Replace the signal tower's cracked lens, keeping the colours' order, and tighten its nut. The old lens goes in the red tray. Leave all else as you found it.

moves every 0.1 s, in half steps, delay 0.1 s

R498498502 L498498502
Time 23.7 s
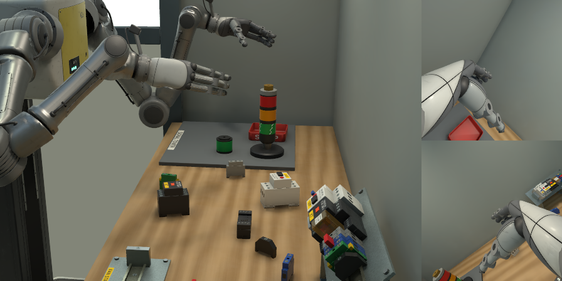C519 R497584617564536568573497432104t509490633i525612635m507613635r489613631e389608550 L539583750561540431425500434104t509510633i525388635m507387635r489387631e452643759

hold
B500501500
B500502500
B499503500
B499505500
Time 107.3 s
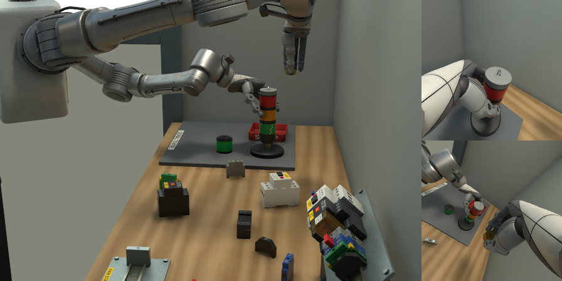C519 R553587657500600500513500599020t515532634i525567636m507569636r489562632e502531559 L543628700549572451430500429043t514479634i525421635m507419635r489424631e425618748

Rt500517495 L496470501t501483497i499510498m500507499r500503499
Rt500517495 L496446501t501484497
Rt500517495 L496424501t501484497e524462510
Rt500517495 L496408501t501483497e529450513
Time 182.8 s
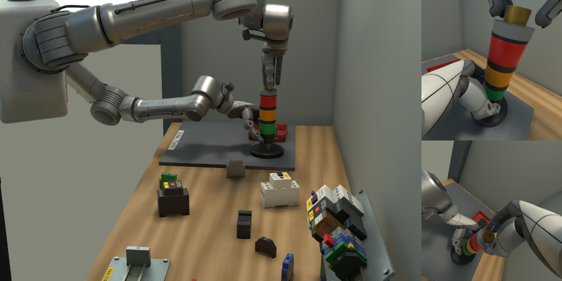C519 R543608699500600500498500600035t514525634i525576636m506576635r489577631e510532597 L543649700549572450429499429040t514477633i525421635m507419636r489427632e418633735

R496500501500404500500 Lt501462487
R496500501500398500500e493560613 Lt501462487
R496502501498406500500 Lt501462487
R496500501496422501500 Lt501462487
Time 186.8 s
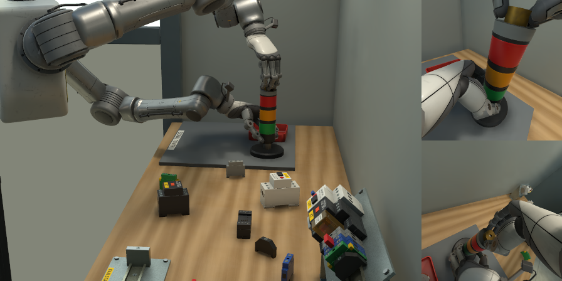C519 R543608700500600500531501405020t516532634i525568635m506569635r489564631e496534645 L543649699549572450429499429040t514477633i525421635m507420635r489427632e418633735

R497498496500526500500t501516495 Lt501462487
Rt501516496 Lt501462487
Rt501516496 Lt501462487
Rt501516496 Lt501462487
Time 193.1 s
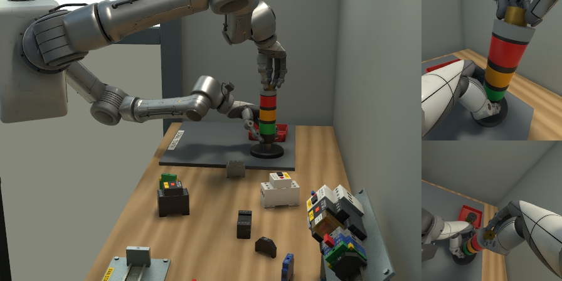C519 R542608699499600499555501583020t516533634i526569636m507570635r488564631e509528596 L543649700549572450429499429040t514477633i525421635m507420635r489427632e418633735

R498500500500596500500t501514496m500495498 Lt500462487
R500500500500600498500t501514496e492500577 Lt500462487
R500498500500600498500t501514496i497489496 Lt500462487
R500498500498600500500t501515495e482504599 Lt500462487
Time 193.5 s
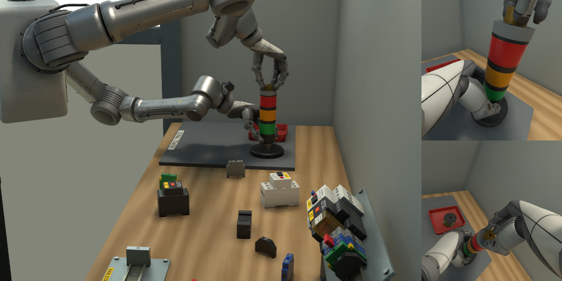C519 R543608700500600501596500527019t516533634i526568636m507569635r488564631e509529606 L543649699549572450429499429040t514477633i525421635m507420635r489427632e418633735

R500500498498600500500t501515496 Lt500462487m501516495
R498498498498600500500t501516495e473516603 Lt500462487
R498498498498598500500t501516495 Lt500462487
R498500498498598500500t501516495 Lt500462487
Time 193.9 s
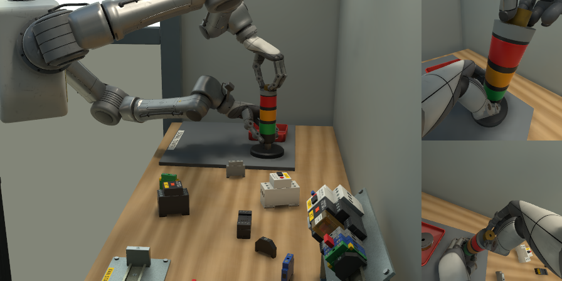C519 R543608700500600501593501462020t516532634i525567635m507569635r488564631e504531626 L543649699549572450429499429040t514477633i525421635m507419636r489427632e418633735

R497500496498596500500t501516495i499491497e463538593 Lt500462487
R495500497498582500500t501516495e454520590 Lt500462487
R496498499498560500500t501516496i498492498e456514576 Lt500462487
R496498499500532498500t501515496m499494498 Lt500462487
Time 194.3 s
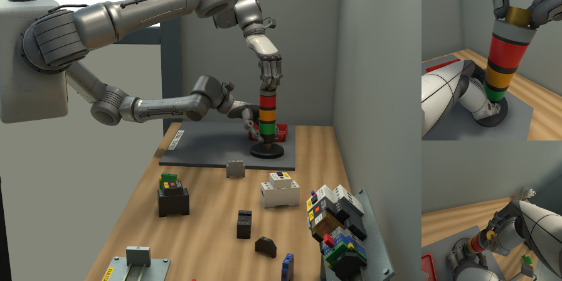C519 R543608700499600501538501407019t516532634i526565634m507570635r488564631e497536645 L543649699549572450429499430040t514477633i525422635m508420636r489427632e418633735

Rt501515496i498495499 Lt500462487
Rt500514496m500492497 Lt500462487
Rt500514496m500492497 Lt500462487
R498498498500500500500t500515496 Lt500462487
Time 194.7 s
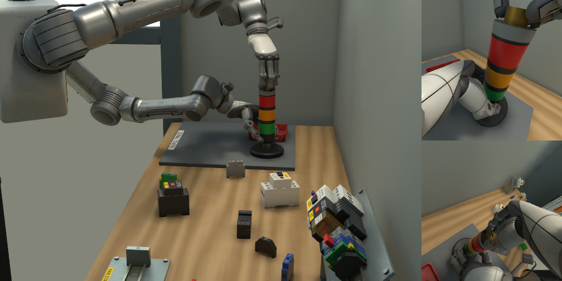C519 R543608700500600500524500403019t516533634i525565635m507571635r488564631e494536649 L543649699549572450429499429040t514477633i525422635m508420636r489427632e418633735

Rt500515496 Lt500462487
Rt500515496 Lt500462487
Rt500515496 Lt500462487
Rt500511497i499496499m500494498 Lt500462487
R497500496500498500500t500504499i500499499m500498499 Lt500462487m499516495
R497500496500496500500t500499500i500501500m500501500e496500509 Lt500462487
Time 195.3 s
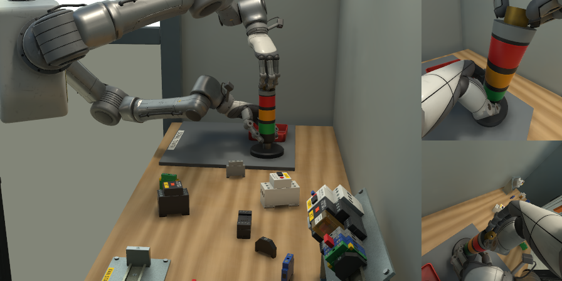C519 R543608700500600500524500403019t516533634i525565635m507571635r488564631e494537650 L543649699549572450429499429040t514477633i525422635m508420636r489427632e418633735

Rr500501500e492496512 Lt500462487
R496500499500492502500i499500500m500502500r500502500 Lt500462487
R498500498500466500500t500500499m500502500r500502500 Lt500462487
R500500498500440500500t500498499i500501499m500503500r500504500e513462463 Lt500462487
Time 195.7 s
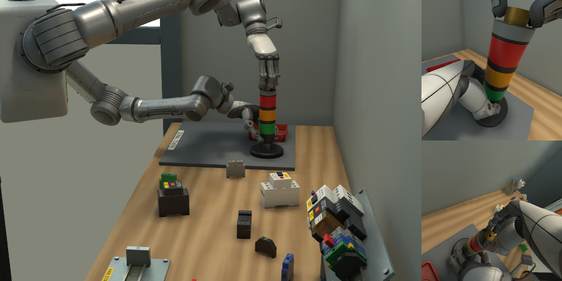C519 R543608700500600500529500404024t515530634i526569636m507573635r488565631e493535650 L543649700549572450429499429040t514477633i525421635m507420636r489427632e418633735

R499500496500416500500t499495499i500507499m500505500r500508500 Lt500462487
R499500496500400500500t499495500i499509499r500510500e533462418 Lt500462487
R500498498500394500500i499506500m500501500 Lt500462487
R500498498502394502500t500499501 Lt500462487
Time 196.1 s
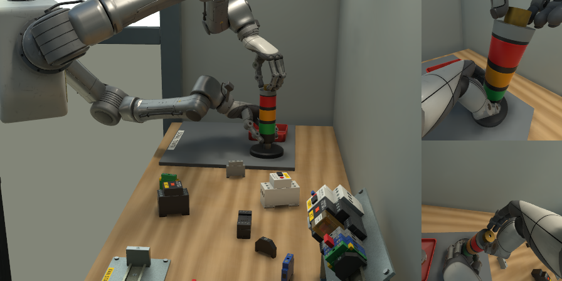C519 R543608700500600499575499434034t515526633i525575635m507577635r488573631e497525637 L543649700549572450429499429040t514477633i525421635m507420636r489427632e418633735

R498500498502392502500i500499501e530484401 Lt500462487
R497500496502392500500 Lt500462487
R496498499502392500500t500501500e526506401 Lt500462487
R498500498502394502500 Lt500462487
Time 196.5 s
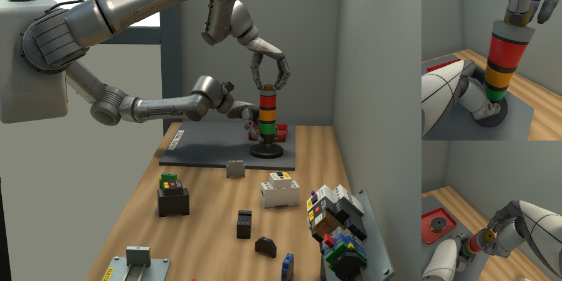C519 R543608700500600499598500518035t514525634i525576636m507577635r488577631e504521616 L543649700549572450429499429040t514477633i525421635m507420636r489427632e418633735

R498500498502396502500e514512426 Lt500462487
R497500496502398502500 Lt500462487
R498496498502414500500 Lt500462487
R500496500502432500500m499500500 Lt500462487
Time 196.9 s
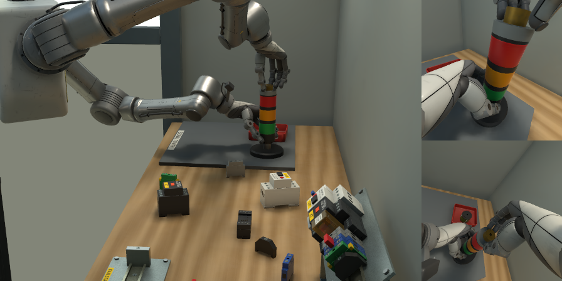C519 R542609699500600499558501581035t514525634i525576636m507576635r488577631e506521601 L543649700549572450429499429040t514477633i525421635m507420636r489427632e418633735

R500496502502454500500 Lt500462487
R498496502502478500500e500502508 Lt500462487
Lt500462487
Lt500462487
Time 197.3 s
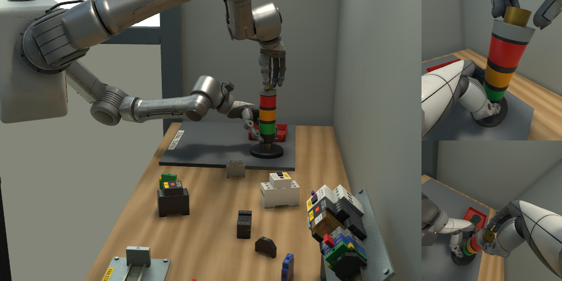C519 R543608699500600500533500594035t514525634i525576636m506576635r488577631e506520601 L543649700549572450429499429040t514477633i525421635m507420636r489427632e418633735

Lt500462487
Rt501504500i500496500m500497500r501497500 Lt500462487
R496500501500502500500t501505500i500494500m500496500r501496500 Lt500462487
Rt501505500i500494500m501496500r500496500 Lt500462487
R496498501t501504500i500494500m501496500r500496500 Lt500462487
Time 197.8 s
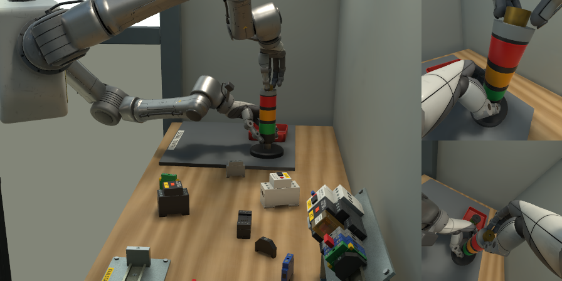C519 R542608700500600500534500594027t515529634i525572636m506573635r489573631e505519601 L543649700549572450429499429040t514477633i525421635m507420636r489427632e418633735

R496498501500502500500t501504500i500499499m500496500r500496500 Lt500462487
Rt500499500m500495500r500496500 Lt500462487
Rt500501500i500498500m499500500r500496500 Lt500462487
Rt502518494i499488497m500496498r500495500 Lt500462487
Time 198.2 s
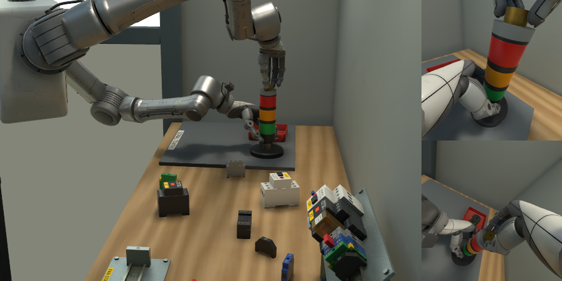C519 R542608700500600500535500594023t515530635i525570635m507569636r489568631e505519601 L543649700549572450429499429040t514477633i525421635m507420636r489427632e418633735

Rt504533487i498481493m500492496 Lt500462487
Rt504534486i497480493m500491496 Lt500462487
Rt503532487i497481493 Lt500462487
Rt503532487m500491497 Lt500462487
R498498500500502500500t504536484i497478491m500489496 Lt500462487
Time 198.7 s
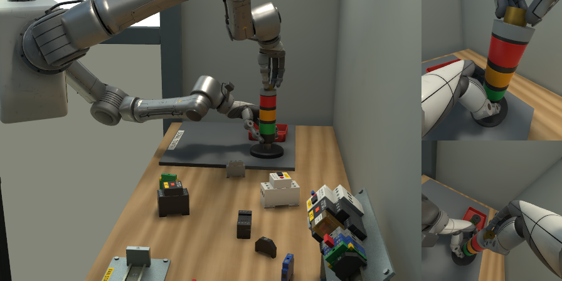C519 R542608700500600500535500594019t516534634i525568635m506569635r489564631e505519601 L543649700549572450429499429040t514477633i525421635m507420636r489427632e418633735

Rt505540481i497475490m499488495 Lt500462487
Rt505544477i496473488m499486494 Lt500462487
Rt505543477 Lt499462487
R498498500500504500500t505543477i491478490 Lt499462487
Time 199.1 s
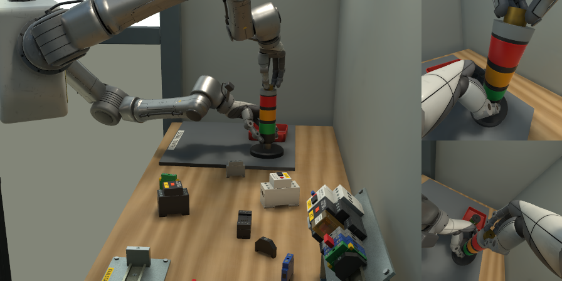C519 R542608699500600500535500593013t516535633i533560633m506570635r489564631e505519601 L543649700549572450429499429040t514477633i525421635m507420636r489427632e418633735

R498498502500512500500t505542477i489484492m500484493 Lt499462487
R498498502500520500500t505542478i489483492 Lt499462487
R500498502500526500500t505541478i492479490 Lt499463487
R504500499500530498500t505538479i496481491m500479491 Lt499463487i497527492
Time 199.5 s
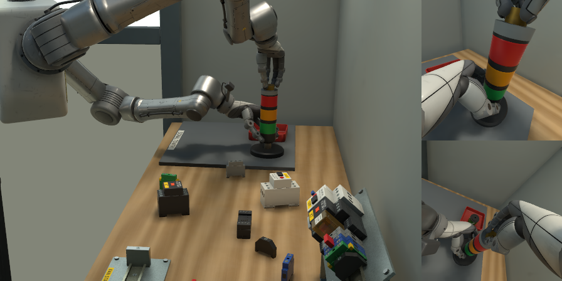C519 R542608700499600500545500589013t517538633i524561634m505573636r489564631e505518602 L543649700549572450429499429040t514476633i525421635m507419636r489427632e418633735

R504500497500530498500t505538480 Lt499463488
R504500497500530500500t504538480i497484492 Lt499463488
R504500497500530500500t504536480i499485493m501475489r500492497 Lt499463487
R504502497500528500500t503536481i499488495 Lt499464487
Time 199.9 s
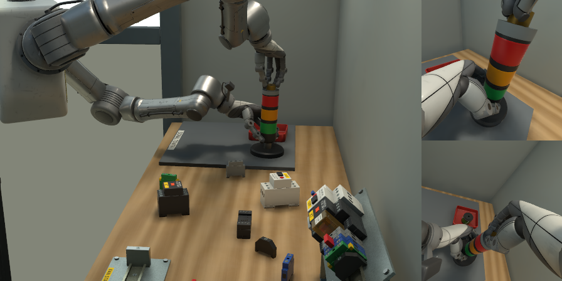C519 R542608700500600500564500577006t517541632i524553630m505573636r488565631e506519601 L543648699549572450429499429040t514476633i525420635m507419636r489427632e418633735

R503502495498524500500t503536481i499495499 Lt499464488
R503502495498516500500t503536482i498490495m500476490r501494498 Lt499464488m500517494
Rt503537480i498489494m500474489 Lt499464487
R505502495500504500500t503537480i499488493 Lt499463487
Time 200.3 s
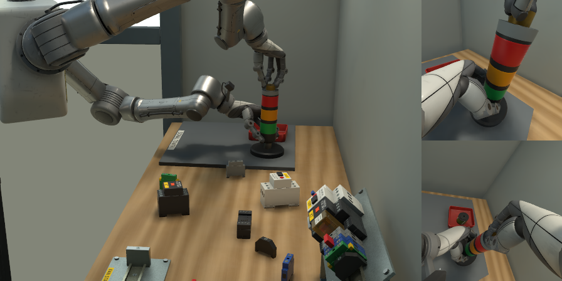C519 R542608700500600500574500568004t517541632i521550630m505572636r487564631e506520602 L543648699549571450429499429040t514476633i525421635m507419636r489427632e418633735

Rt505537479i500490495m501477491r501496499 Lt499463488
Rt504537479 Lt499463488
Rt502520492i499496498m499488496r501498499 L496510503t499481496i498514497m500509498
R503502495t500500499i499499499m497500500r501500500 L496506503t500500499i500501500m500501500
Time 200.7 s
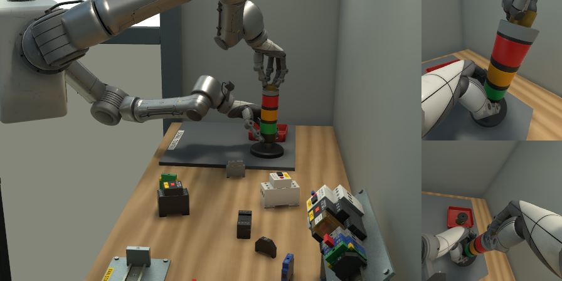C519 R542608700501600501574499567000t517543632i524548630m510571636r487564631e506520602 L543648699549572450429499429040t514476633i525421635m507419636r489427632e418633734

Rt500500499i499500500m498501500r500501500 L494502503t500500499i500499500m500499500r500499500
Rt500501499i499500499m499501499 L496498503
Rt500502499i499501499m499501499r500502500 Lt500499500i500499500m500498500r500498500
R499500496t500501500i500501500m499502500r500502500 L496496501t500499500r500498500
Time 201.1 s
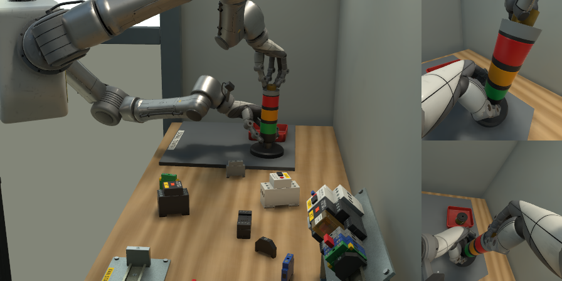C519 R542608700500600501575499567006t517539632i522549629m507573636r487564631e506520602 L543648700549572451430499429045t514479633i526418636m507418636r489426632e418633735

Rt500497500i500506502m500505500r500507500 Lt499503500i500496500m500495500r500495500
Rt498489501i501516505m500507500r501510500 Lt499508501i499492500m500493500r500489500
R499494496t497483501i502522505m500508499r501514500 Lt498512501i499489500m500491500r500485500
R499482496t497482501i502523504m500506499r501509501e493484507 Lm500493500r500487500
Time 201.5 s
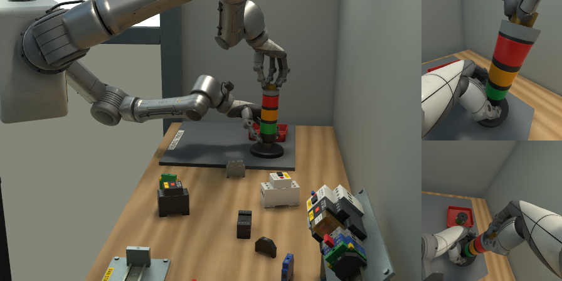C519 R542608700500600500574500567021t516532633i523560632m506579636r488573631e506520602 L543648700549572451430500429057t513485634i525412636m507412636r489417632e418633735

R500476498t499492501i502520502m500503500e491480508 Lt499504500i500497500
R496476499t500499501i501509501m500499500e495488505 Lm499499500
R496484499i500501500 Lt500499500i500501500
Ri500497500m500497500r500499500
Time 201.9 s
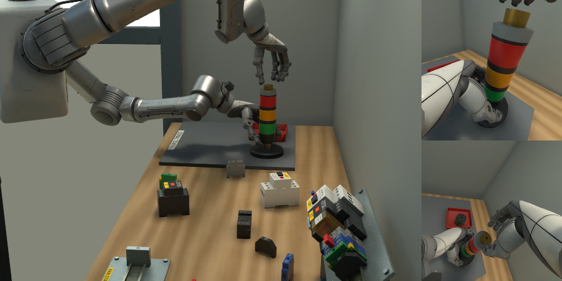C519 R542603700500600500574500567045t514521634i525582636m506582635r489580632e504516602 L543648700549572451429500429069t512491634i525407636m506407636r489407632e418633735

R498498500t500501500
Rm500498500
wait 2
R498498498500494500500 L498494500t500498500i500502500m500502500r500502500
R498498498500488500500 L498492500t500492500i500504500m500503500
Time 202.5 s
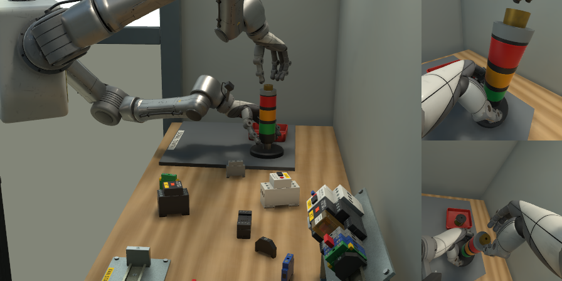C519 R542603700500600500574500567041t514522634i525580635m506579635r489580632e504516602 L543648700549572451430500429068t512491634i525407636m506407636r489407632e418633735

R500498498500484500500 L498494500500500498500t500499500i500500499m500501500r500501500
R500498498498482500500 Lt500495500i500503500m500503500r500501500
R498498498500484500500 Lt500503500i500499500m500500499
R498498498500488500500
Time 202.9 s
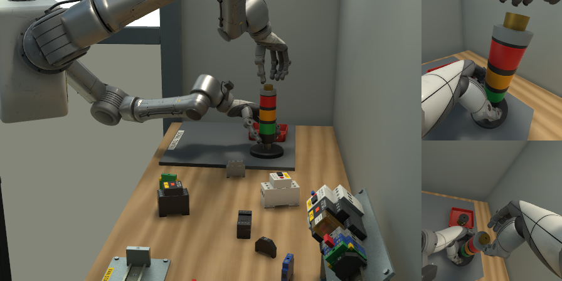C519 R543603700500600500566500575041t514522634i525580635m506579635r489580632e504516601 L543647700550572451430500429061t512487634i525410635m506409636r489408632e418633735

R498498498 Li500499500
hold
hold
R496510501 L496500499t500499500i500502500m500501501r500501500
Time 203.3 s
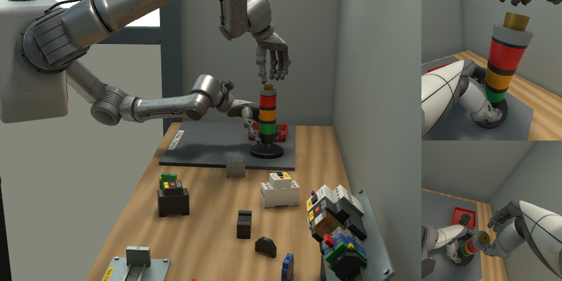C519 R543603699500600500562501578041t514522634i525580635m506579635r489580632e504515601 L543647700550572451430500429064t512489634i525409635m506409635r489409632e418633735

R496520501 L496502499t501496500i500505500m500505501r500505500
R496524501 Li500505500
R498520500 Lt501496500i500505500m500505500r500505500
R498512498 Lt501496500i500505500m500506500r500505500
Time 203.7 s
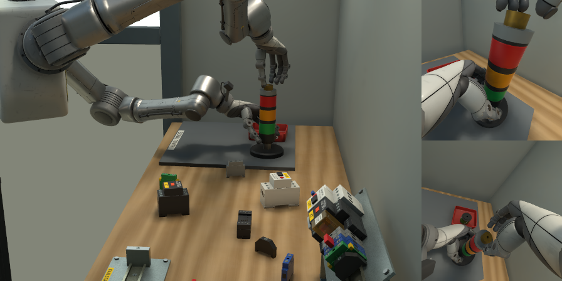C519 R543606700500600499562501578041t514522634i525580635m506579635r489580632e505518601 L543648700550572451430500429056t513486634i525414635m506413636r489413632e417633735

Lt501496500i500505500m500506500r500505500
Lt501496500i500505500m500506500r500506500
Lt501496500i500505500m501501499r500506500
Lt501496500i499500500r500506500
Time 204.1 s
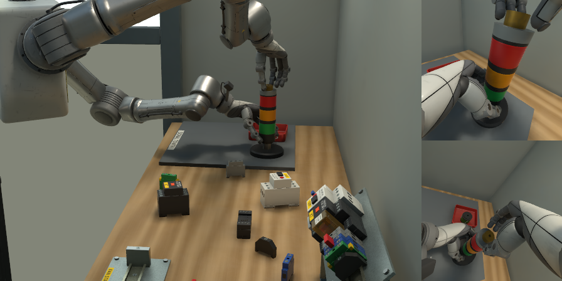C519 R543608700500600500562501578041t514522634i525580635m506579635r489580632e506520601 L543648700550572451430500429047t513481634i525419636m506418636r489419632e417633735

Lt500494499i499504499m500504499
Lt502478495i499514497m499509498
Lt503464488i498523494m499514496
L498502500t504460486i498525493m500515496
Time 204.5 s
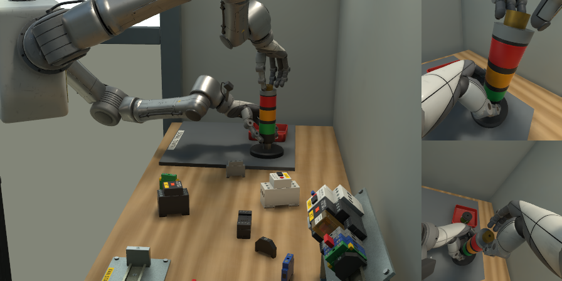C519 R543608700500600500562501578041t514522634i525580635m506579635r489580632e506519601 L543648700550572451429500429042t514478634i525420635m506418635r489425632e417633735

L498504500t504460486i498525493m500517496r500501500
L498508500t504461486r500502500
L498510500t504461486
L498510500t504461486
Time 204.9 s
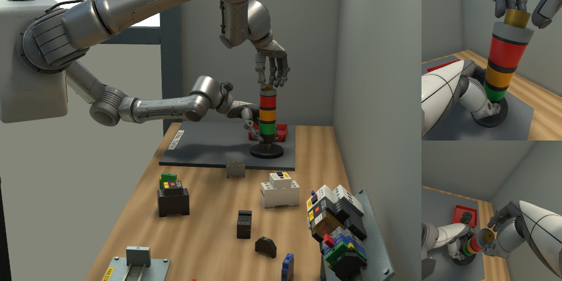C519 R542608700500600500562500578041t514522634i525580635m506579635r489580632e506519601 L542648700550571451429500429041t514476634i526421635m506419636r489426632e417633734

Lt504461486i497526493m500517495
Lt504462486
L498510500t504462486
Lt504462486
R498498500 Lt504462486i496526492
Lt504462486
R500498502 Lt504462486
Lt504462486
Lt504462486
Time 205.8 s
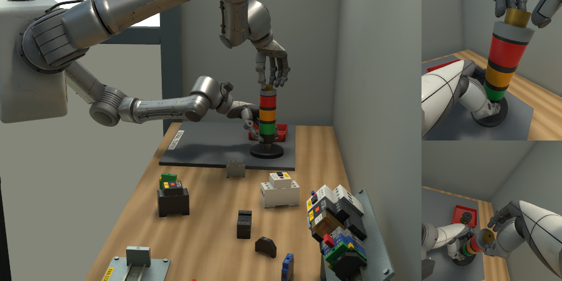C519 R543608700500600500562500578041t514522634i525580635m506579635r489580632e506520601 L542648699550571450429500429041t514476633i526421635m507418636r489427632e417634734

Lt504462486
Lt503462486
R498500498t501504500i500496500m500497500r500496500 Lt503462486
Rt501505500i500495500m500495500r500494500 Lt503462486
R498500498t501505500i500495500m500495500 Lt503462486
R496500499t501505500i500495500m500495500r500494500 Lt503462486
Rt501505500i500495500m500495500r500494500 Lt503462486
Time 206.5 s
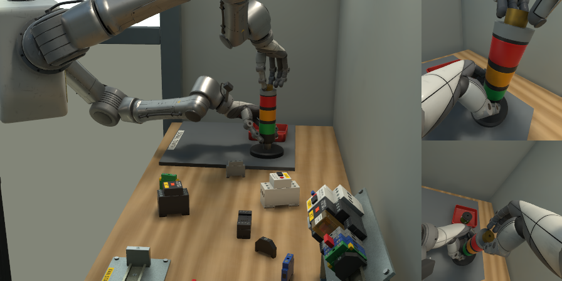C519 R543608700500600500562500578032t515526634i525575635m506575635r489574632e506520601 L542648699550571450429500429041t514476633i526421635m507418636r489427632e417634734

R498500500500502500500t501505500i500495500m500495500r500494500 Lt503462486
Rt501504500i500494500m500495500r500494500 Lt503462486
Rt500499500i500499500m500498500r500494500 Lt503462486
Rt502518495i498491497m500496498r500497500 Lt503462486
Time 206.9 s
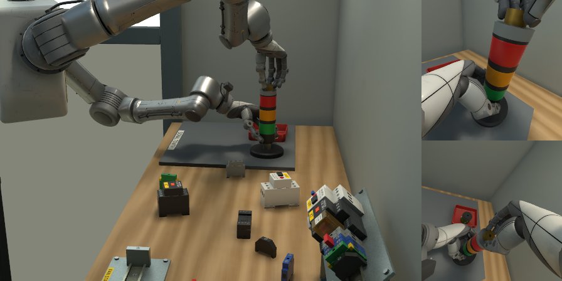C519 R542608700500600500563500578023t515531635i525570636m506570636r489568632e506520601 L542648699550571451429500429041t514476633i526421635m507419636r489427632e417634734

R498500498t504535486i497481493m500491496 Lt503462486
Rt506546476i497474489m500487494 Lt503462486
Rt506544477m500486494 Lt503462487
Rt506544477i495473488m500485494r500499500 Lt503462487
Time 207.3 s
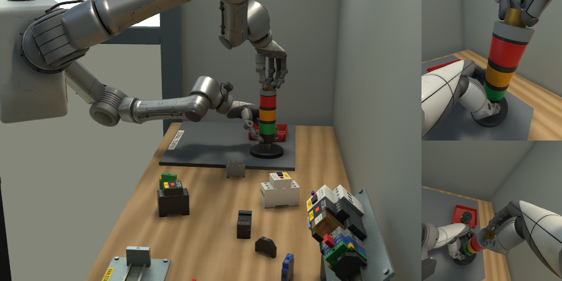C519 R542608699500600500563500578019t516534634i525568635m506569635r489564632e506520601 L542648699550571451429500429041t514476633i526421635m507418636r489427632e417634734

Rt506543477i492476489m500483493 Lt503462487
Rt506543477 Lt503462486
R500498502500502500500t506543477 Lt503462486
Rt506543477 L498510500t503462487
Rt506543477 Lt503462487
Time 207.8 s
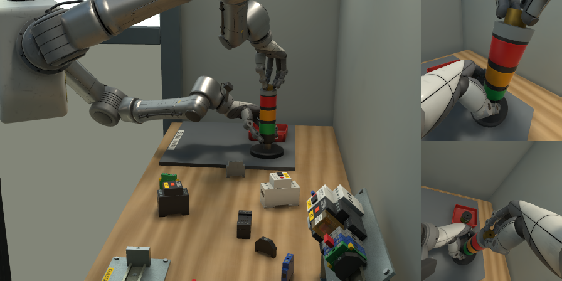C519 R542608699500600500564500577015t516535634i532563634m507570635r489563632e506520601 L542648700550571451429500429041t514476633i526420635m507418636r489427632e417634734

R498498502500504500500t506543477 Lt503462486
R498498502500510500500t507543476 Lt503462486
R500498502500518500500t507543476i490478489m499482492e499500515 Lt503462487
R500498502500524500500t507543477i489477489 Lt503462487
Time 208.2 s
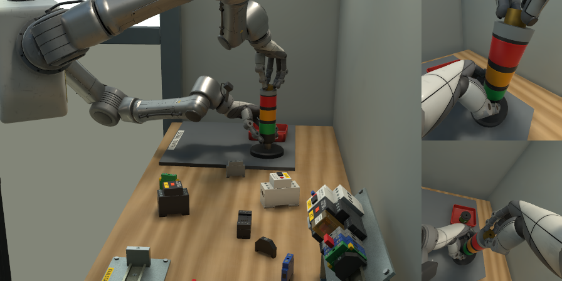C519 R542608699500600500567500574015t516535633i532563634m507570635r489563632e506520601 L543648700550571451430500429041t514476633i526420635m507418636r489427632e417634734

R498498502500528500500t507543477 Lt503462486
R498498502500530500500t508543477 Lt503462486
R500498502500530500500t508543477 Lt503462487
R500498500500530500500 Lt503462487
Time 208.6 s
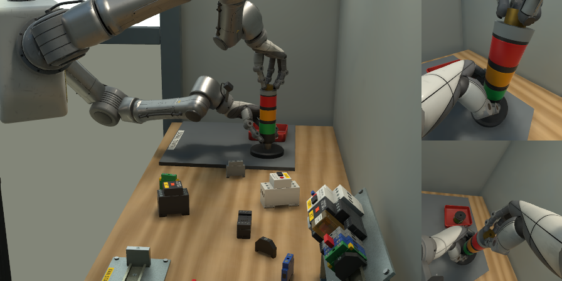C519 R542608699500600500580500560014t516536633i533561634m507570636r489563632e506520604 L543648700550571451429500429041t514476633i526420635m507418636r489427632e417634734

R500498500500528500500e495496525 Lt503462486
R502498500500524500500 Lt503462486
R502498500500518500500i488478489m498480491 Lt503462486
Lt503462486
